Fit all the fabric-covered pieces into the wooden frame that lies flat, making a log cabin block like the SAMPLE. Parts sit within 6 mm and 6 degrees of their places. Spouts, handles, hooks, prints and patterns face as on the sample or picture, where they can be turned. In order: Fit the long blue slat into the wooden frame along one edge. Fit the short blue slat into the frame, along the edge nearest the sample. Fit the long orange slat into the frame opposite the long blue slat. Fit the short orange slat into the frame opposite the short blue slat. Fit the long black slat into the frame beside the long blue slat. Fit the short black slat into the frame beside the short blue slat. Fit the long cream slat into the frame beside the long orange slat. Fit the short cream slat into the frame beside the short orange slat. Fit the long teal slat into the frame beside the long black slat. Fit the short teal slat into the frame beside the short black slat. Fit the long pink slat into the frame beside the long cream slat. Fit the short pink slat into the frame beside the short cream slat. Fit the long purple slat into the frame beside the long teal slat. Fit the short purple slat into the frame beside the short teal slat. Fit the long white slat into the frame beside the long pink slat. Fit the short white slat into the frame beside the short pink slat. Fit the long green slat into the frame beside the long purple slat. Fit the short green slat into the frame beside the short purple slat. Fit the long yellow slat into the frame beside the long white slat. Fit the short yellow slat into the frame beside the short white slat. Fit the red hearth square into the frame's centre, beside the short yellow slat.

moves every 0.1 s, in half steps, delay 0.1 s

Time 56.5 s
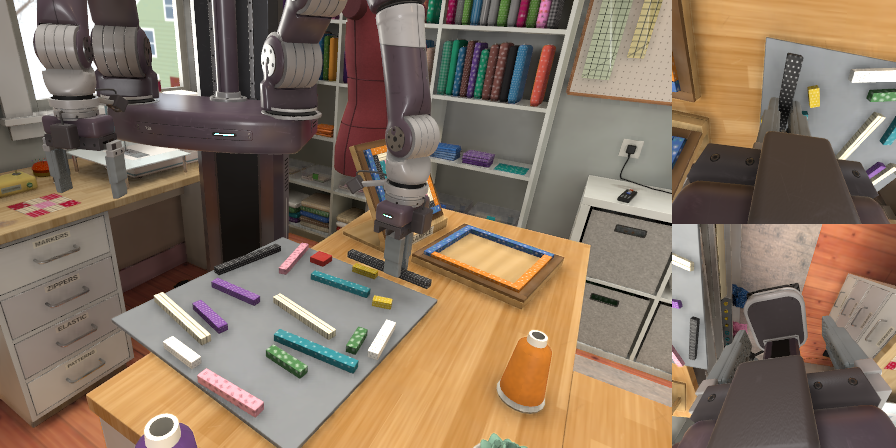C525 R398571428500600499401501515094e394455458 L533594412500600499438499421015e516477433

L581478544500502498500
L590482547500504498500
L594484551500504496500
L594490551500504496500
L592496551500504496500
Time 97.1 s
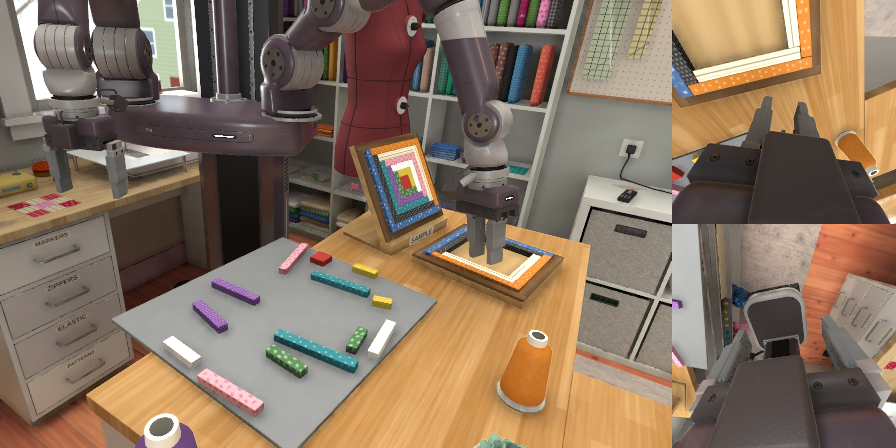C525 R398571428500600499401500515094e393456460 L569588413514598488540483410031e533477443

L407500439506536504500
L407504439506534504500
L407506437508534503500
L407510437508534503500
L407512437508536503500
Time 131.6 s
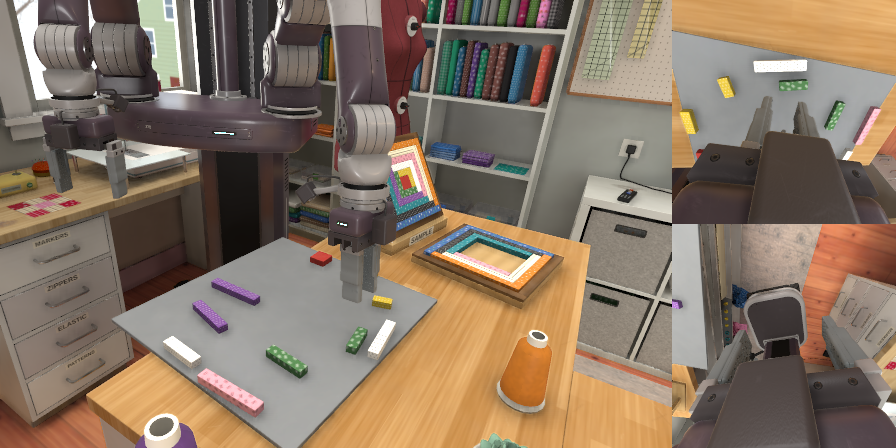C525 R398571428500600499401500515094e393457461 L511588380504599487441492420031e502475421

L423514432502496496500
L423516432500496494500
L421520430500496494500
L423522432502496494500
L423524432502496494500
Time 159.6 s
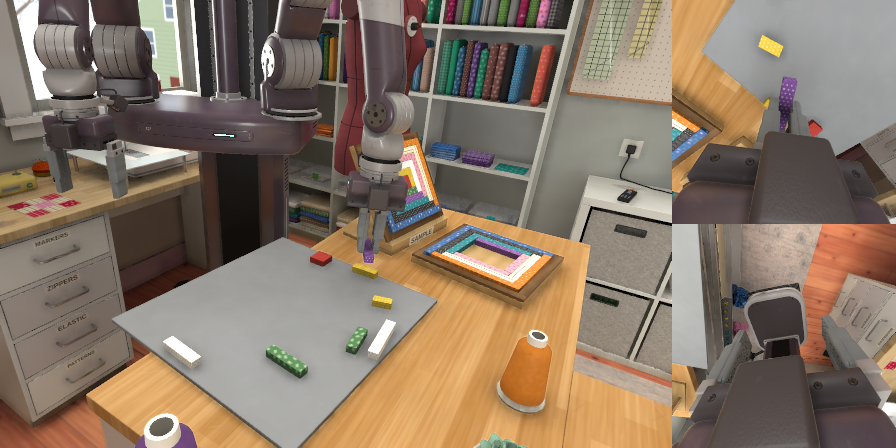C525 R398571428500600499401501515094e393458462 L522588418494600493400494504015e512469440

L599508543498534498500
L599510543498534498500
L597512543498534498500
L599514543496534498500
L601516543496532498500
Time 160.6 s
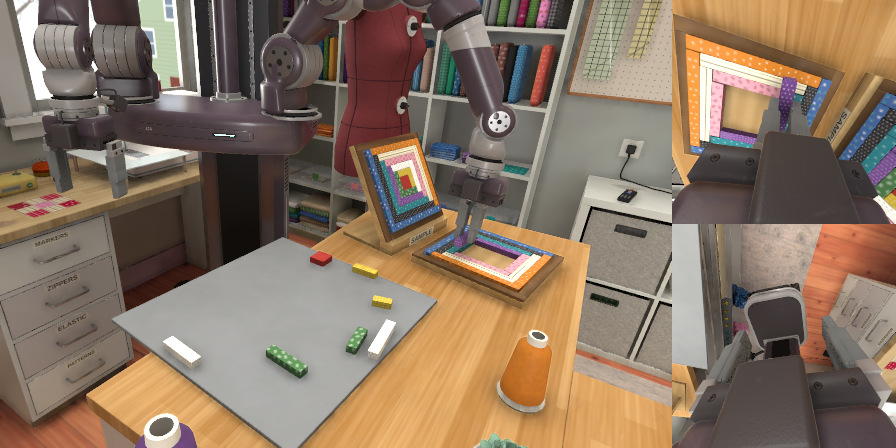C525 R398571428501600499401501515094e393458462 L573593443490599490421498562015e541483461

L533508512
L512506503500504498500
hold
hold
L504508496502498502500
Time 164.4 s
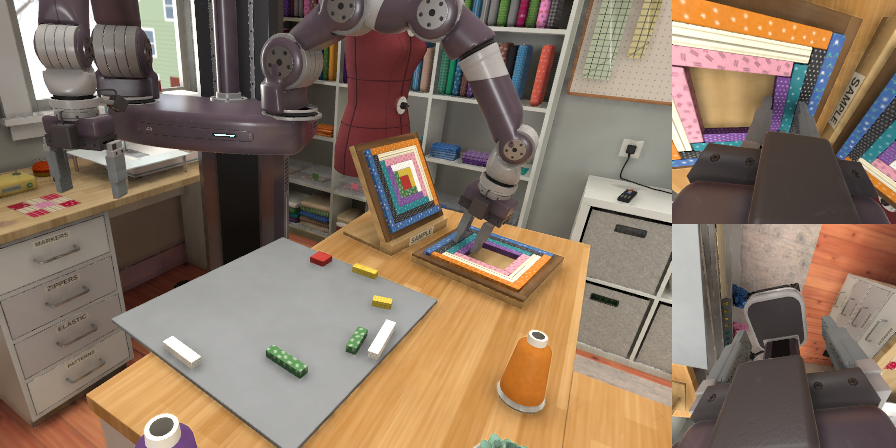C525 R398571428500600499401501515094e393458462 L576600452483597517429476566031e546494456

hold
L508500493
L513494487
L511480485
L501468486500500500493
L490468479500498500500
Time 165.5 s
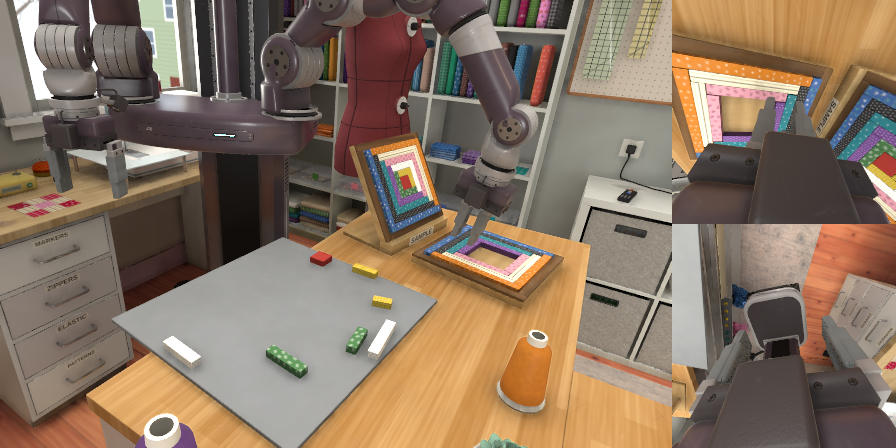C525 R398571428500600499401500515094e393458462 L567590436486598514424480562024e539485450

L439494412496490494500
L439498410496490494500
L439502412496490494500
L439506410494490494500
L441510412494490494500
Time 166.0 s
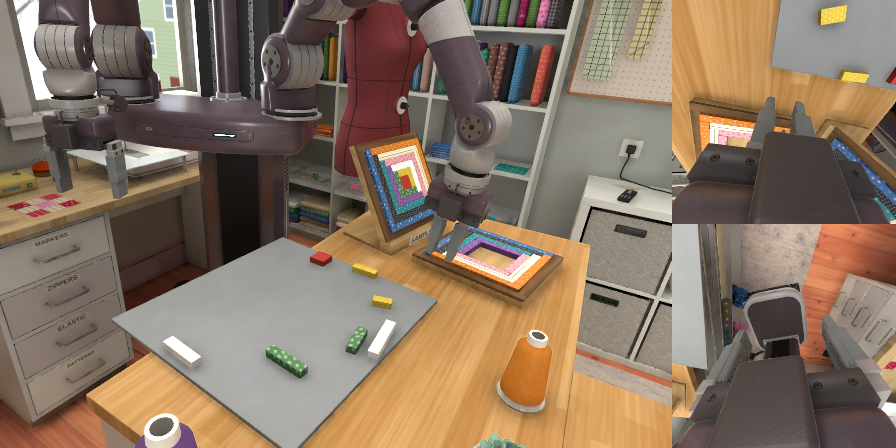C525 R398571428500600499401500515094e393458462 L550588413492599509418488556024e526481439

L441514412494490494500
L441520410494490494500
L441524410494490494500
L441528412494490494500
L443532414494490496500
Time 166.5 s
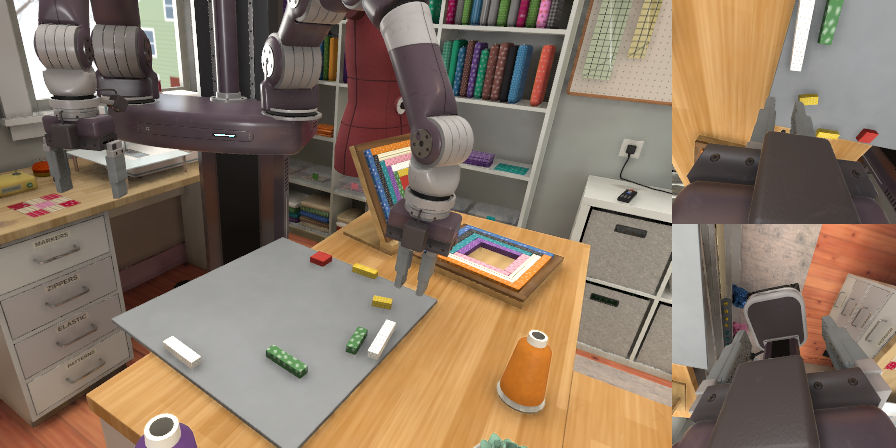C525 R398571428500600499401500515094e393458462 L533591390497600504413496549024e515485427

L455528429494492496500
L468522448494494498500
L484516471
L497508488498498500500
hold
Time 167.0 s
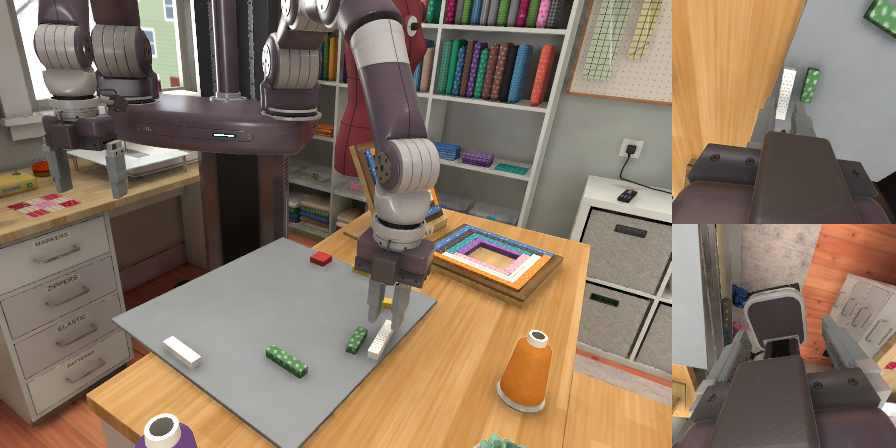C525 R398571428500600499401500515094e393458463 L523596378499600500410499544024e507492419

hold
L502522494
L501536492500502498500
L501538492
L502532496
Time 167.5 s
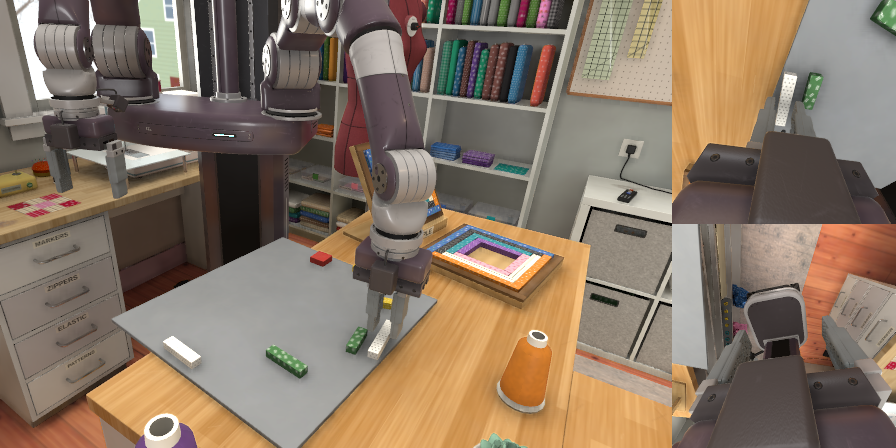C525 R398571428500600499401501515094e393458463 L523600377500600500410500544024e507494418

L502524496
L504516496
hold
hold
L502504496500500500476
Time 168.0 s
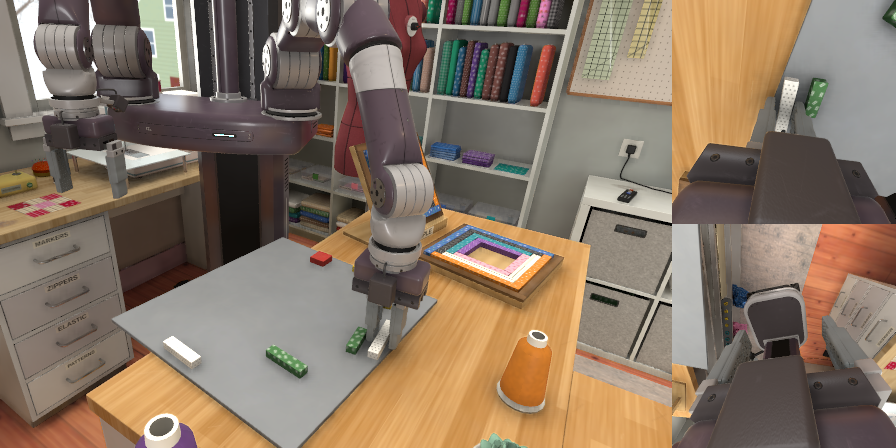C525 R398571428500600499401501515094e393458463 L523604377500600499410501544024e508498417

hold
hold
hold
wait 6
L502494494
L502480496
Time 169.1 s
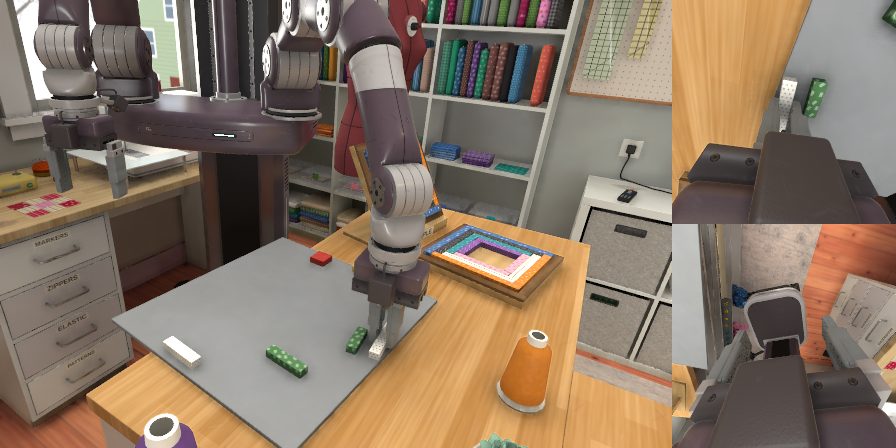C525 R398571428500600499401501515094e393458463 L523604377501600499410501544015e508498417

L502464496
L504456498502498502500
L515466509500492500500
L528482522500484500500
L545488541500474498500
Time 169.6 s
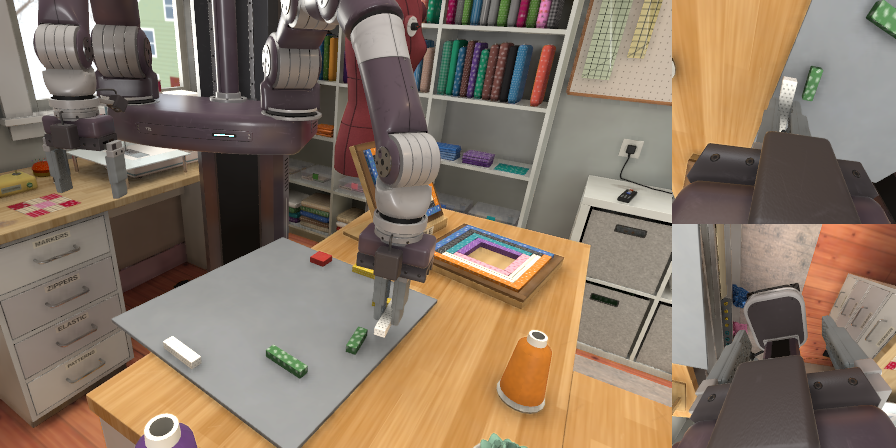C525 R398571428500600499401501515094e393458463 L525594379501600499408501540015e507490420

L558484552498466498500
L562484558498462498500
L565486561498462498500
L567490561498462496500
L567492561498462496500
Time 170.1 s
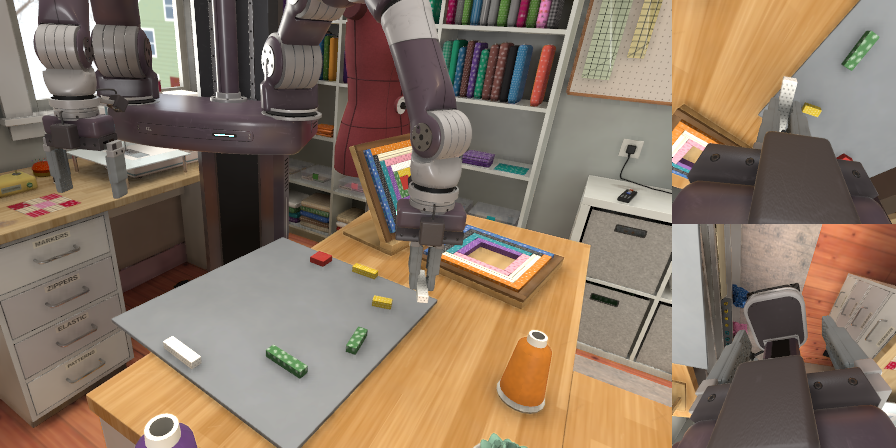C525 R398571428500600499401501515094e393458462 L540589394503600496400503509015e515482429

L565496559498464498500
L565500561498464498500
L567502561496462498500
L567506561496462498500
L567508561496462498500
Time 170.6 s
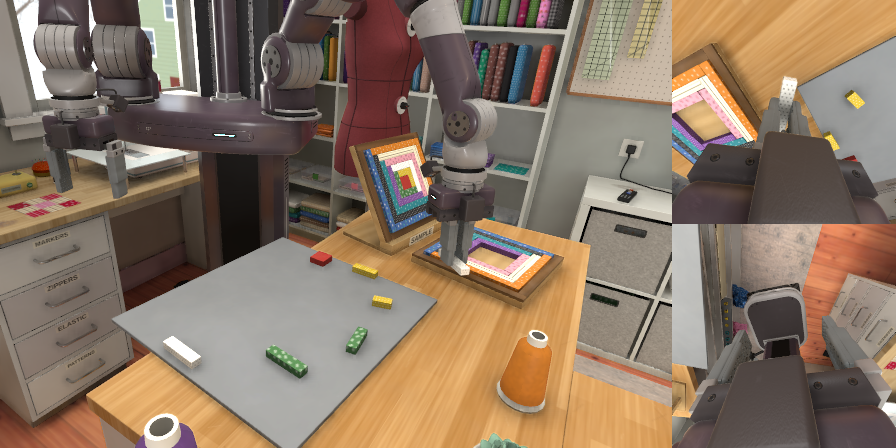C525 R398571428500600499401501515094e393458462 L557588412506600493403504474015e524478441

L567512561496462498500
L565516561496464498500
L565520561496464498500
L565522559496462500500
L562524558496464500500
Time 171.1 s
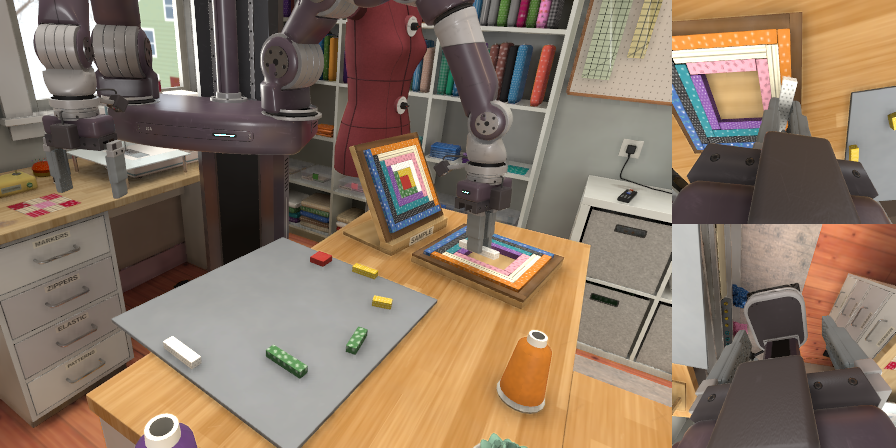C525 R398571428500600499401501515094e393458462 L574591429509599491418502443015e534480451

L554522546496470498500
L539518533498478498500
L521510514498488500500
L510506501
L504504498
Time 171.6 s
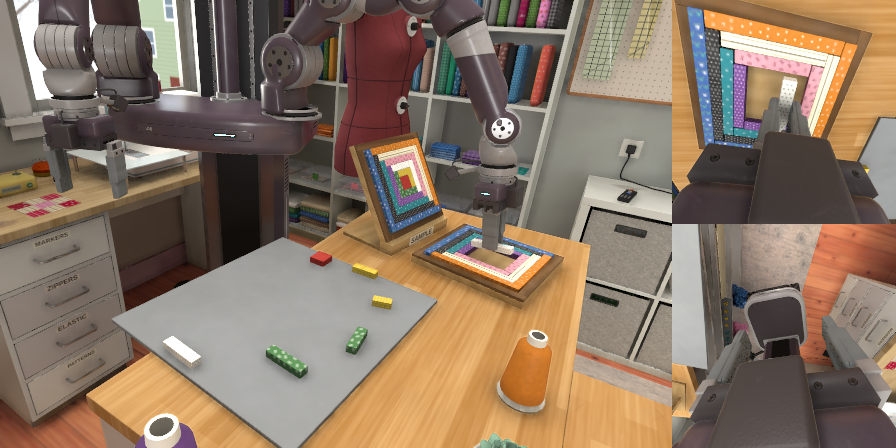C525 R398571428500600499401501515094e393458462 L584594439510599490432499427015e541485459

hold
hold
L504508498502502498500
L504512498
L504522498502500500500
L504528498
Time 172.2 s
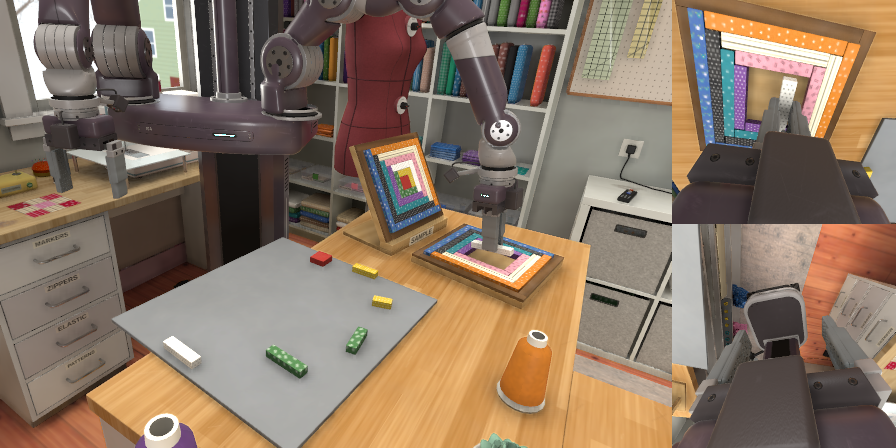C525 R398571428500600499401501515094e393458462 L584596439511599490431501427015e541485458

L500522498
L498512500502500502500
L500514498511500511500
L502522498520500521500
L504522496515500515500
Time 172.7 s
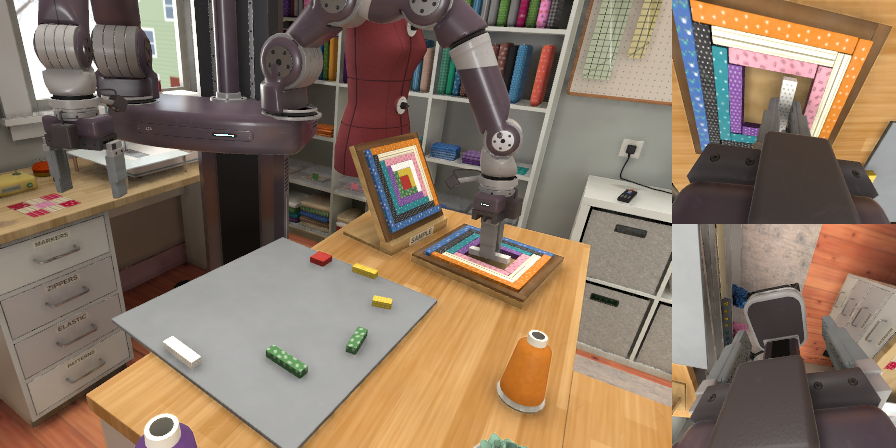C525 R398571428500600499401501515094e393458462 L584600440506600496431501427015e543489457

L504516496506500506516
hold
L504504498
hold
L504504498498500500500
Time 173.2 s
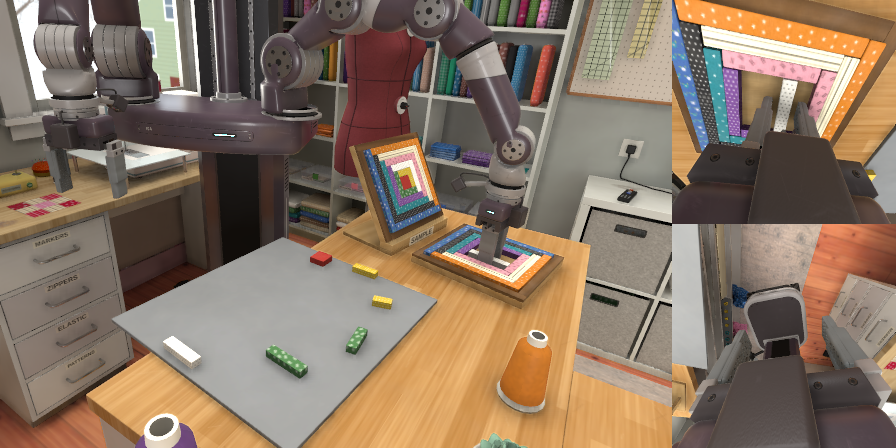C525 R398571428500600499401501515094e393458462 L584602440501600501431501427031e545494455

L502500498489500509500
L502496498481500519500
L504496500476500524500
L502500498476500522500
L500500494485500513500
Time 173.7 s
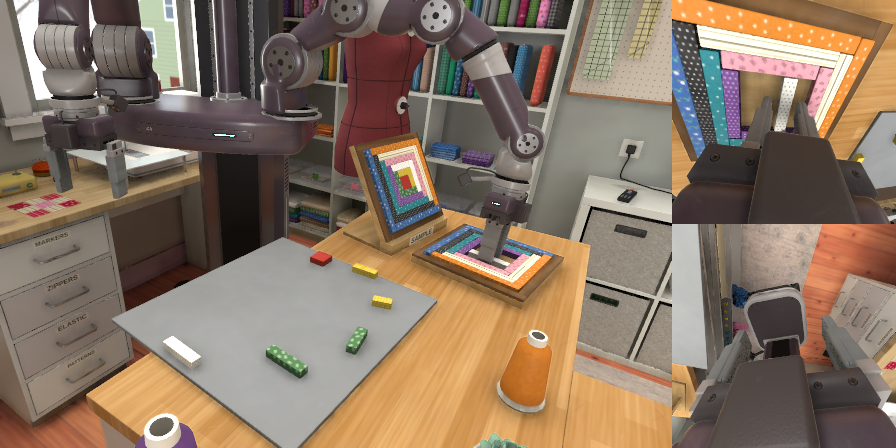C525 R398571428500600499401501515094e393458462 L584601440488598487432482429031e548495459

L495502488494500506500
L489504485
L487506481500500500500
L486504479
L487504481
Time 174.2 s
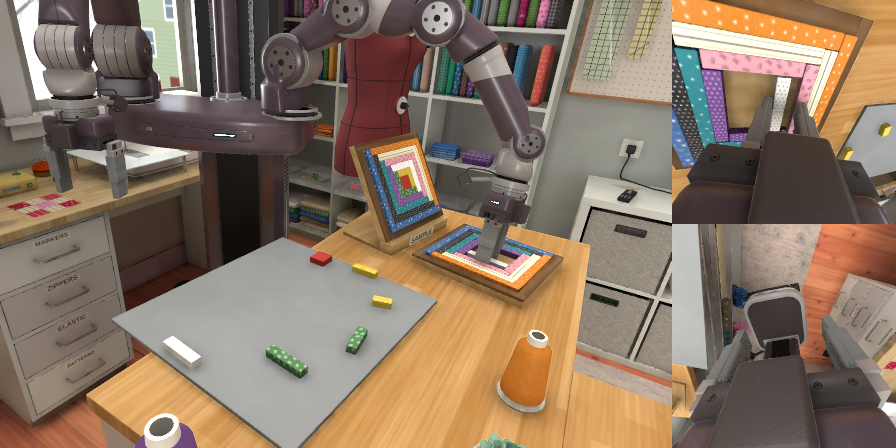C525 R398571428500600499401500515094e393458462 L581601437484597482433476430031e549496460

L491504487
L497504490
hold
L502504496
hold
hold
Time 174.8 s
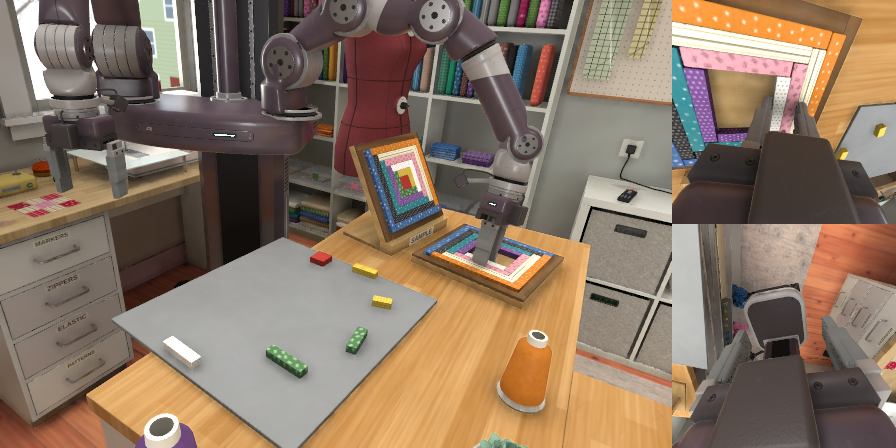C525 R398571428500600499401500515094e393458462 L579601434484597482433476429031e547495458

L506500504
L511494507
L508480503
L500468496
L483472489
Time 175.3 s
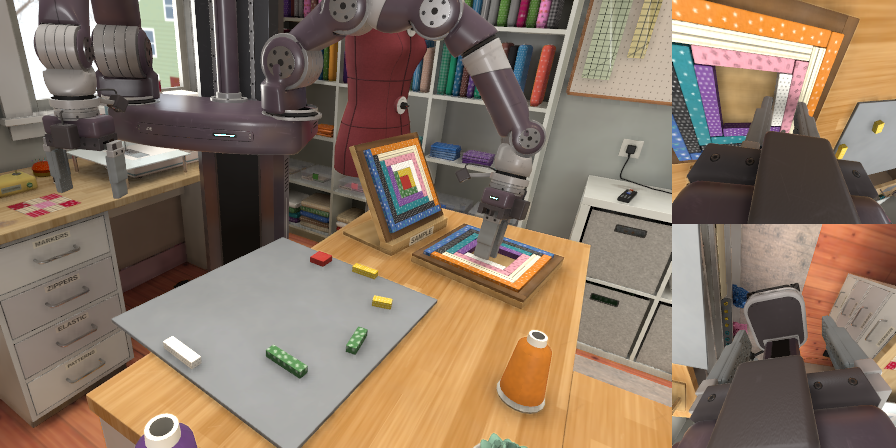C525 R398571428500600499401500515094e393458462 L580597435484597482433476430031e547493459

L466482480502500500500
L445488466504498498500
L424488453504498498500
L412488448504498498500
L412490448504498498500
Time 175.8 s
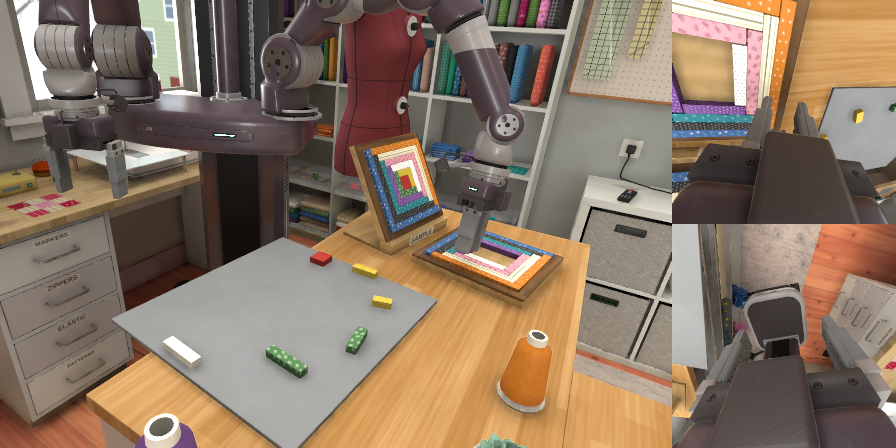C525 R398571428500600499401500515094e393458462 L565591427486598484433479428031e539483455

L412492448504498500500
L412494448504498500500
L412496448504498500500
L412496446504498498500
L412496446504498498500
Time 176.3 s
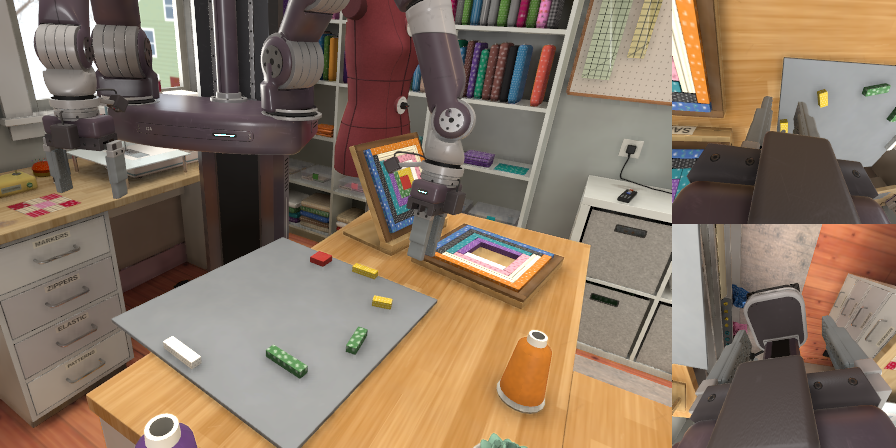C525 R398571428500600499401500515094e393458462 L540588414489599487434483426031e524476444

L412500448504498500500
L412502446504498500500
L412502446
L410504445504500500500
L412506444504498498500
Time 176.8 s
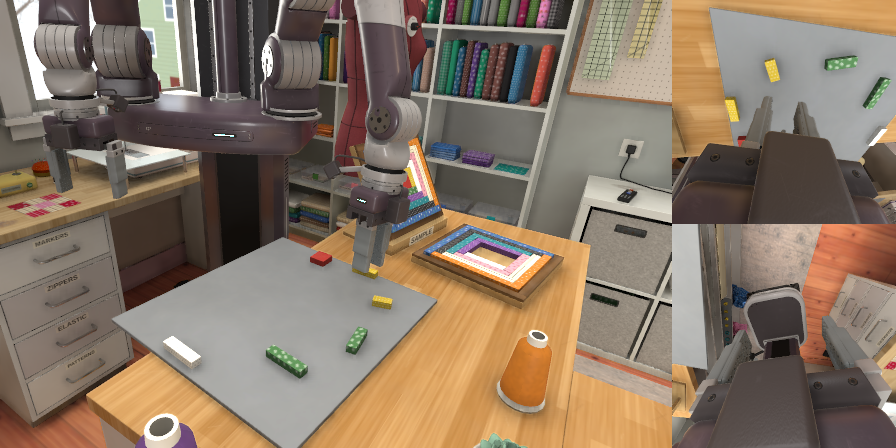C525 R398571428500600499401500515094e393458462 L516588401492599491435488425031e508473434

L412508444504498498500
L412510446502498498500
L410512445502498500500
L410512445502498500500
L410514447504498498500
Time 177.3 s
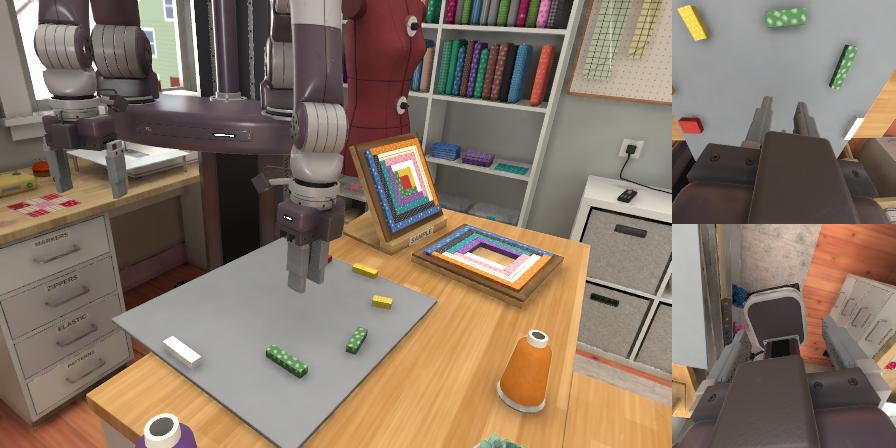C525 R398571428500600499401500515094e393458462 L491589388495600494436492423031e492475424

L410516445504498498500
L410518445
L412520444502498500500
L412522446504498498500
L414522448504498498500
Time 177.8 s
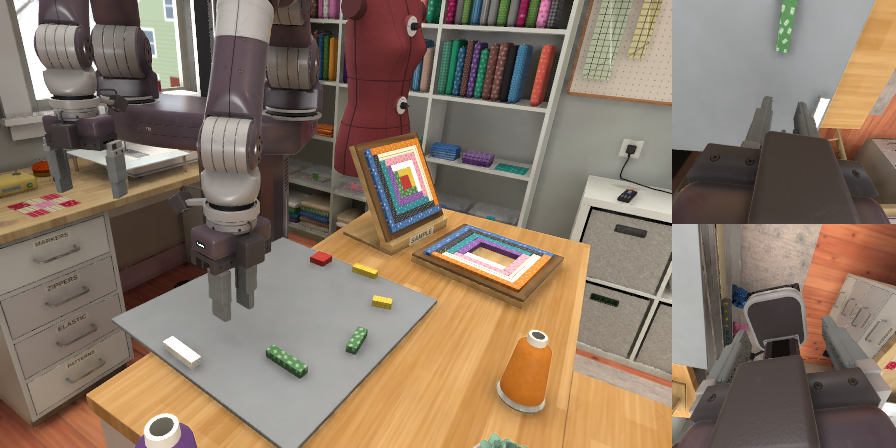C525 R398571428500600499401500515094e393458463 L467593374498600497438497422031e475483416

L428520455
L449516466500500500500
L474512478500500500500
hold
hold
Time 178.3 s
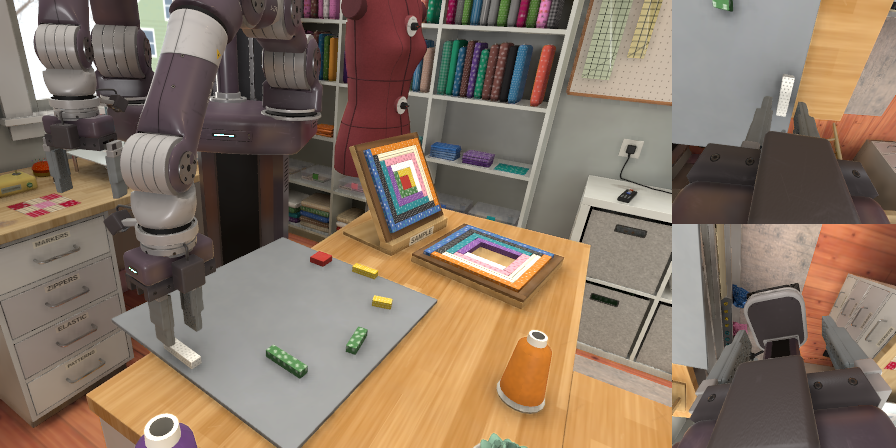C525 R398571428500600499401500515094e393458463 L452596367500600500438500421031e465493412

hold
L502518496
L500532496
L500536496
L502532496
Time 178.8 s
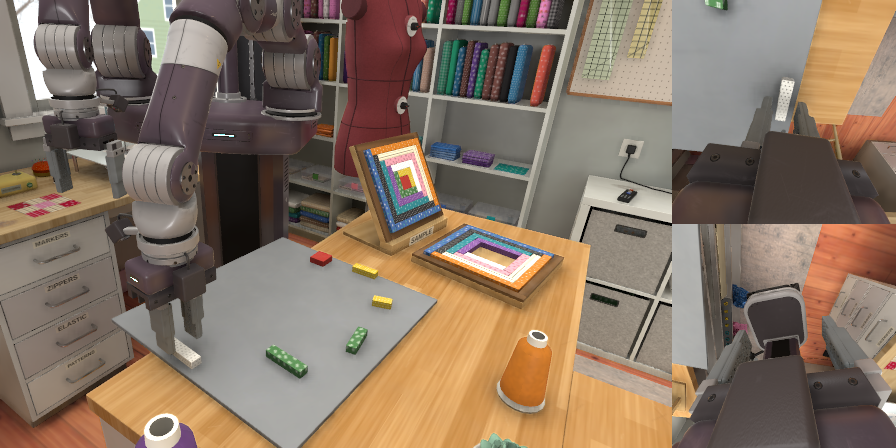C525 R398571428500600499401501515094e393458463 L452600367500600499438499421031e465495412

L502524496
L502516496
hold
hold
L500504496500500500469
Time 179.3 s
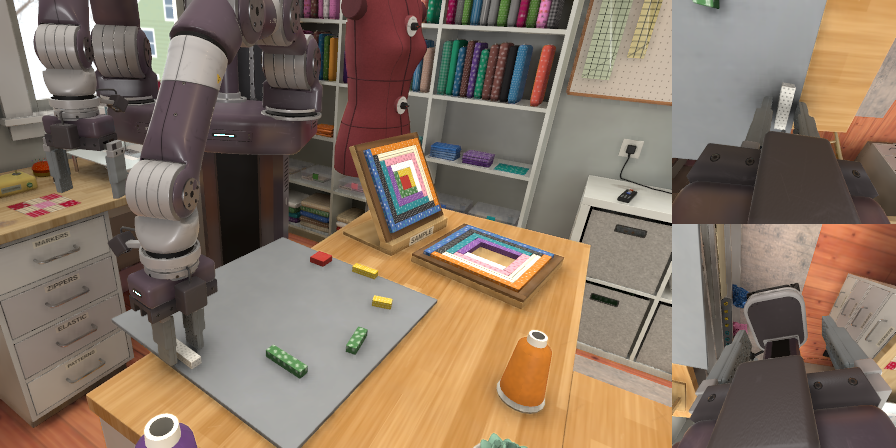C525 R398571428500600499401501515094e393458463 L453604367500600499438499421031e465499411

hold
hold
hold
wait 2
L502494496
L502480496
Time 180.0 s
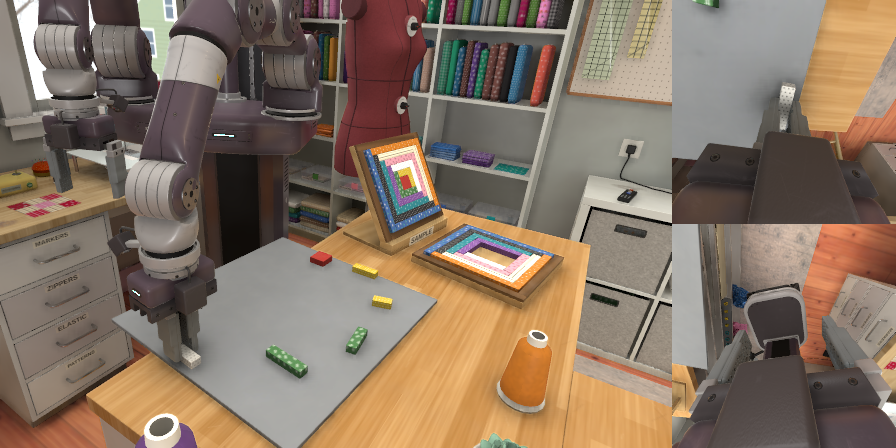C525 R398571428500600499401501515094e393458463 L452604367500600499438499421015e464499411

L502464496
L504456498
L521468506502494500500
L542484519502486498500
L569490533504478498500
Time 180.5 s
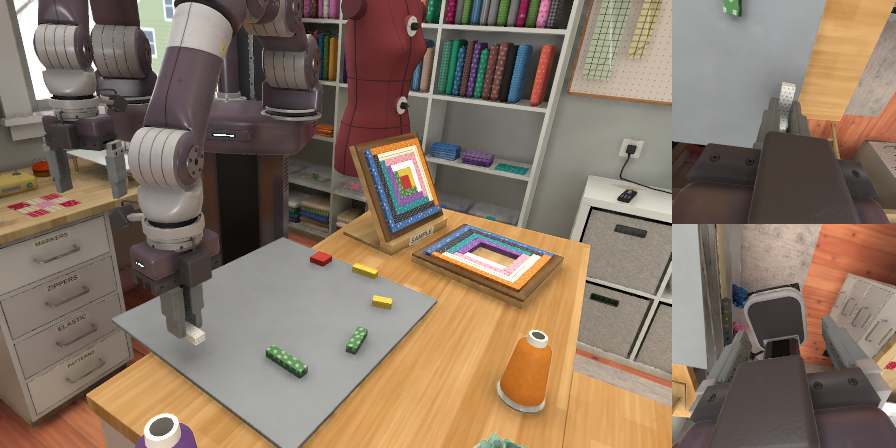C525 R398571428500600499401501515094e393458463 L455594368500600499441499419015e466491413

L589488543504472498500
L596490549504470498500
L598490551504470496500
L600490549504470496500
L600492551504468496500
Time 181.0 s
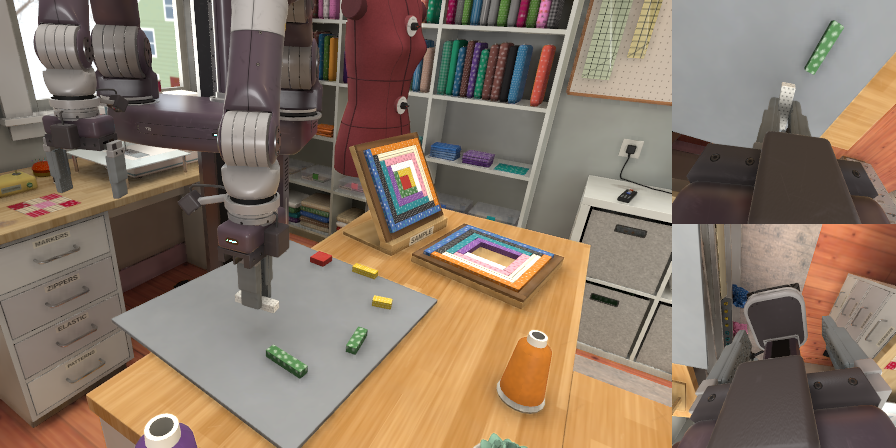C525 R398571428500600499401501515094e393458462 L479590381501600501463502407015e479481418

L600494551504468496500
L600496549504470494500
L600498551504470494500
L600498551502468494500
L600500549502470494500
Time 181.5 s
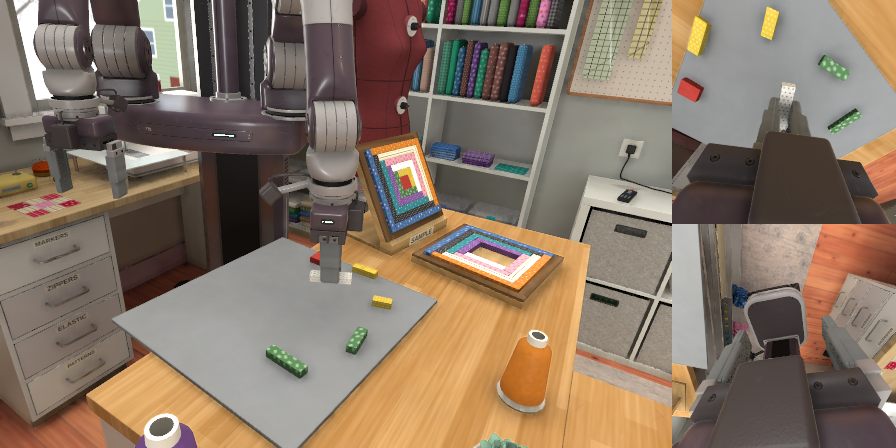C525 R398571428500600499401501515094e393458462 L506588396504600504491504400015e494475424

L600502549504470494500
L600502549504470494500
L602504551502470494500
L602506551502470494500
L602506549502468494500
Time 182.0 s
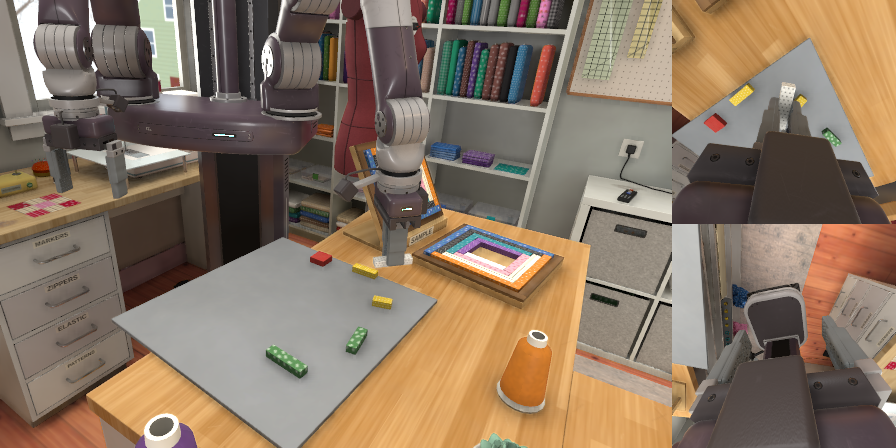C525 R398571428500600499401501515094e393458462 L532588410507600506519505402015e510473432

L602508549502468494500
L600512551502470494500
L602512549501470492500
L602512549501470492500
L604514550501470492500
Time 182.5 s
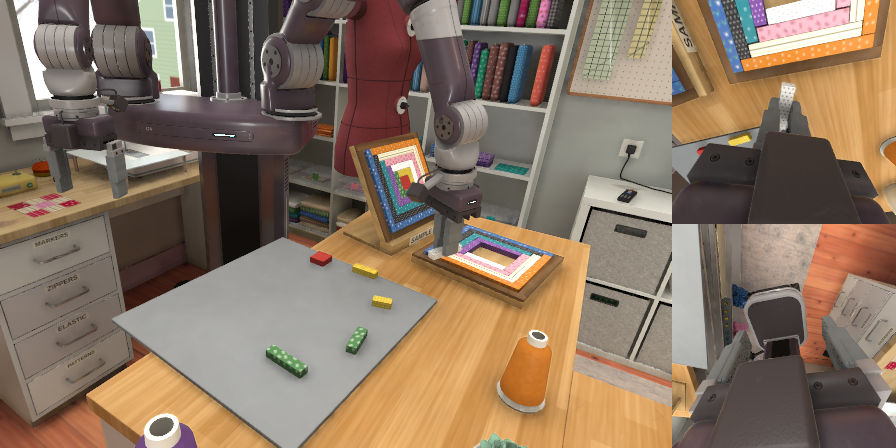C525 R398571428500600499401501515094e393458462 L558589424509599509547504412015e525477441

L602518551501470492500
L602520551499470492500
L600518549499470492500
L581516540502476494500
L560514528502484494500
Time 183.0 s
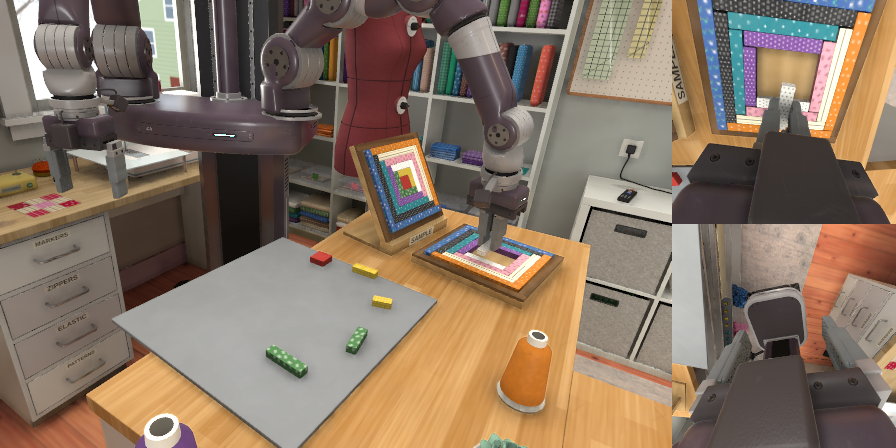C525 R398571428500600499401501515094e393458462 L584593438511599511569500428015e539485450

L533510514500490496500
hold
hold
L504504496
hold
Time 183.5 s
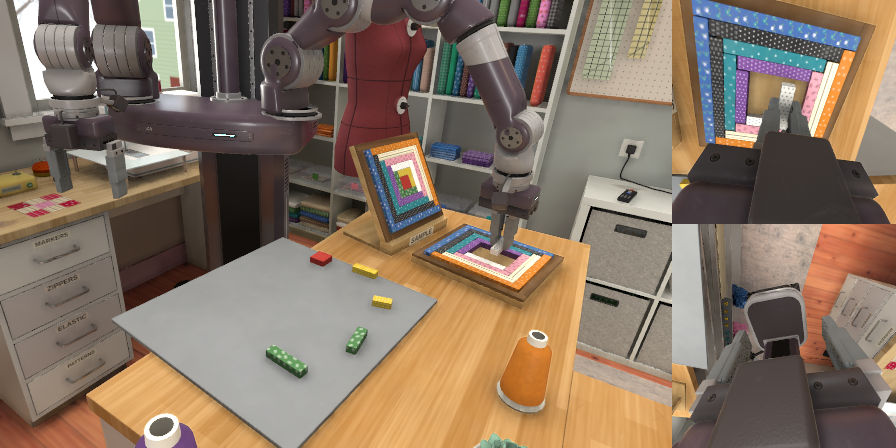C525 R398571428500600499401501515094e393458462 L589594441513598512573499432015e543488452

L504508498502502500500
L506512498
L504522498
L504528498
L502522496
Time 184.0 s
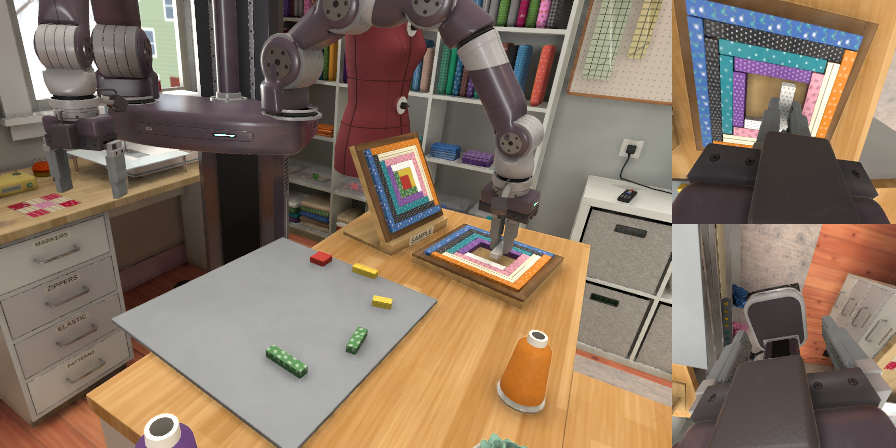C525 R398571428500600499401501515094e393458462 L590597441513598513573499431015e543490452

L500512494498500502500
L500510494492500507500
L502514498487500513500
L504516498483500515500
L504516498483500515500
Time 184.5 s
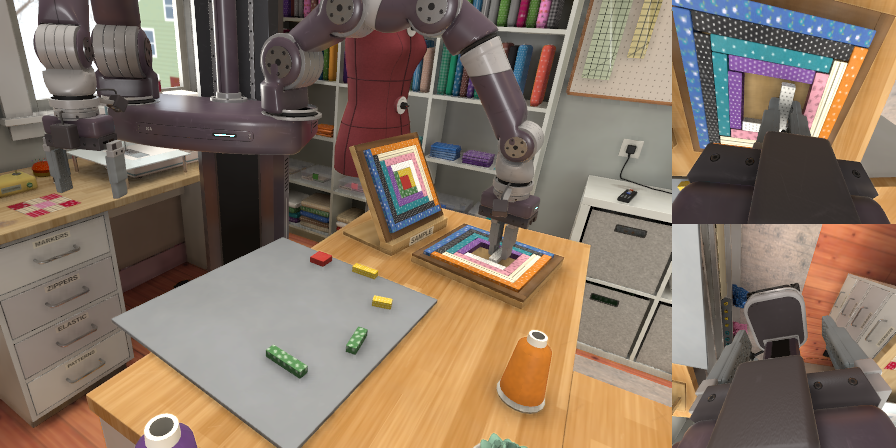C525 R398571428500600499401501515094e393458462 L589600441507600506573499431015e545492453

L504514498
L504512500496500504516
hold
L502506498
hold
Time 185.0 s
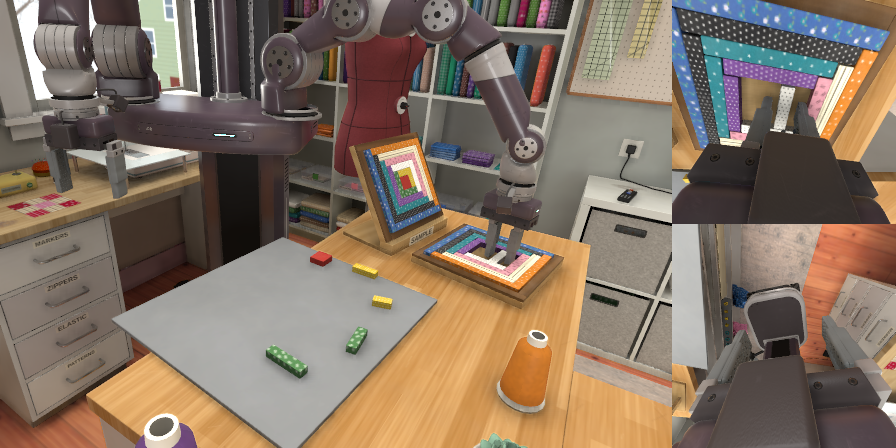C525 R398571428500600499401501515094e393458462 L590602441501600499573499431031e548495456

L502504498500500498500
L504502498491500491500
L504498496483500481500
L504496496478500476500
L504498498478500478500
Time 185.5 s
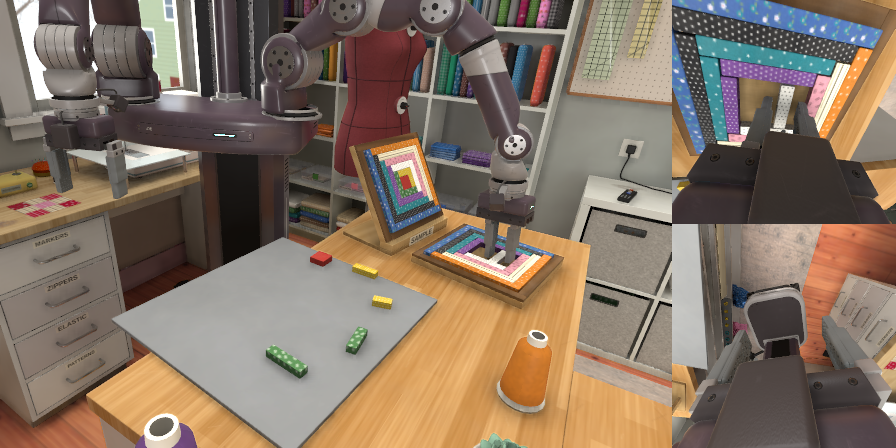C525 R398571428500600499401500515094e393458462 L590601441510599490572486432031e547492458

L508500495487500485500
L513502491
L517504485
L521504480502500502500
L522502478
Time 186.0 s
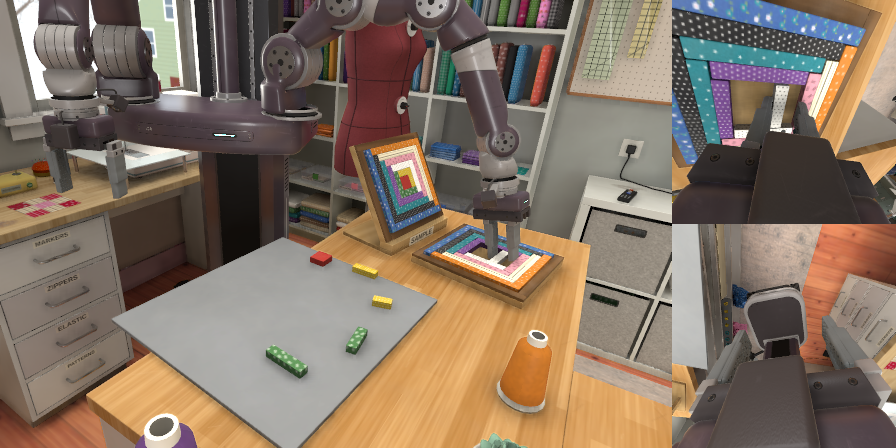C525 R398571428500600499401500515094e393458462 L592601439519597483570474433031e545490460

L521502480
L515504485
L511504489
hold
L506502494
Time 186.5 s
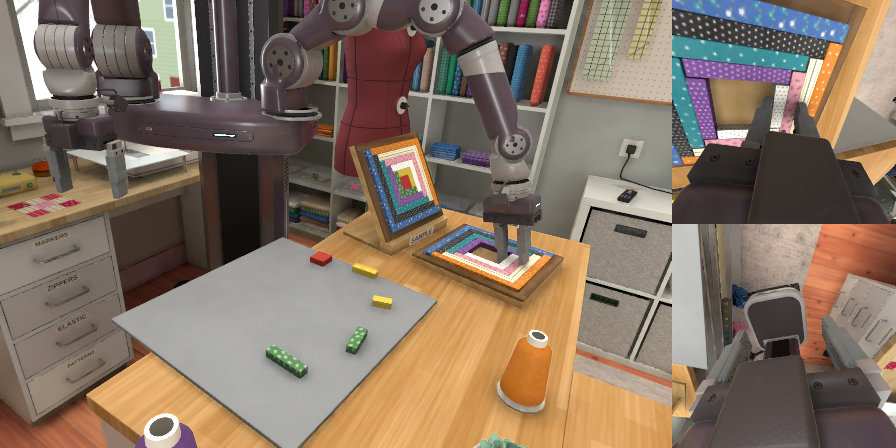C525 R398571428500600499401501515094e393458462 L595601436519597483570475433031e547492458

hold
hold
L498500500
L492494505
L490480503
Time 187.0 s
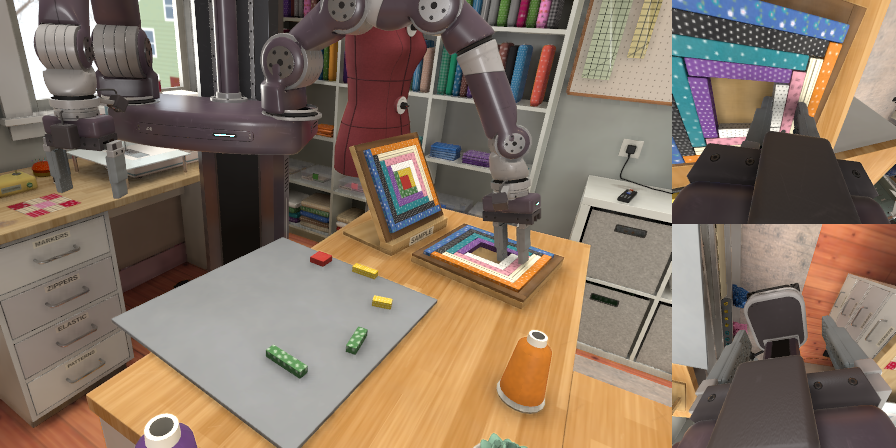C525 R398571428500600499401500515094e393458462 L594600437519597483570475433031e547491458

L492466495
L483470483502506500500
L470482472506516500500
L447488458512524499500
L426486443514530499500
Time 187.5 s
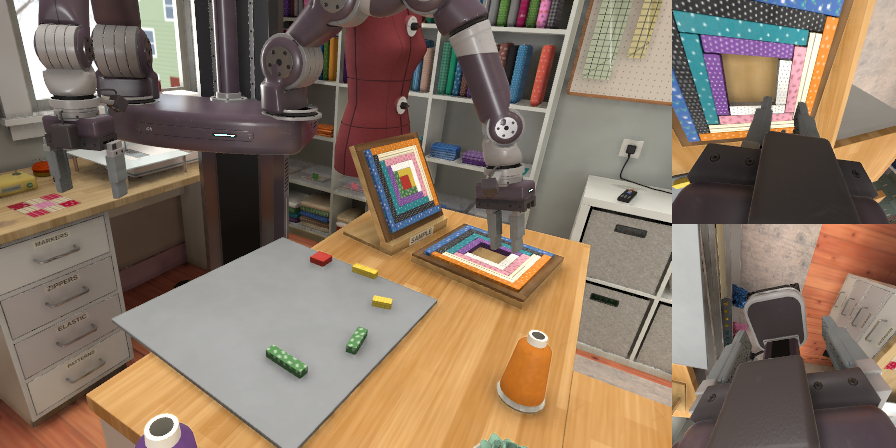C525 R398571428500600499401500515094e393458462 L588593433519597484564476427031e542484457

L417486436512534499500
L415488434508536501500
L415492434506536504500
L415494434506536504500
L413498434506536504500
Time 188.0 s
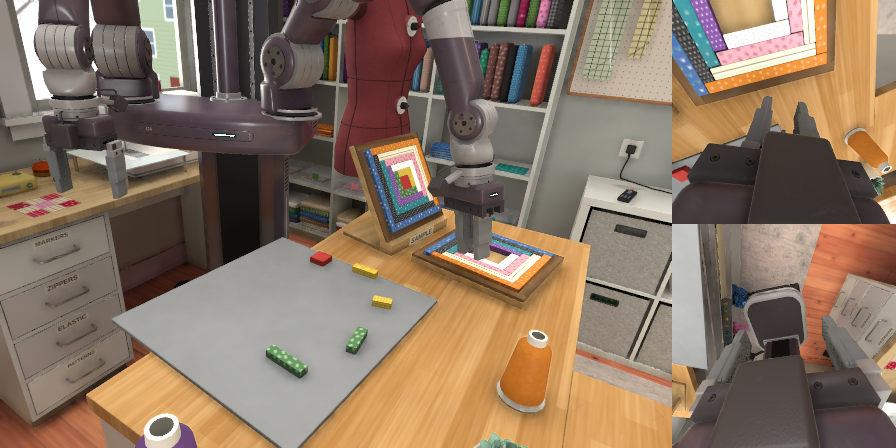C525 R398571428500600499401500515094e393458462 L565588417515598488538483409031e530477446

L413500434506536506500
L413502432506536506500
L413502432508536503500
L413506432508536501500
L413508434506536502500
